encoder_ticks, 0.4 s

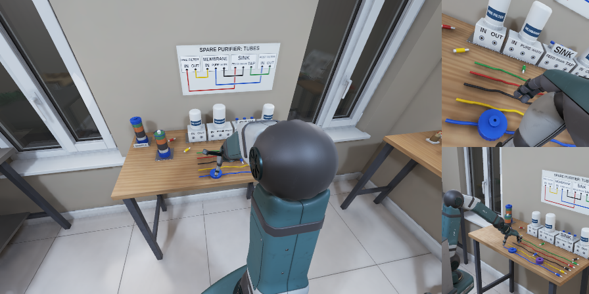R joints 18 4 128 7 26, 527 -124 84, 18 22 -96, 78 -62 0, 91, tips 15 -6 124, 21 99 126, 4 100 125. Torso joints 492. Base. Camera 17 133 636, 70 -36 -62, -46 -89 0
2256,2097,3505,2133,2342,91,15,-6,124,21,99,126,4,100,125,492,0,0,2048

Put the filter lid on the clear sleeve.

2254,2131,3497,2107,2343,80,15,0,124,21,94,126,4,94,125,492,0,0,2048
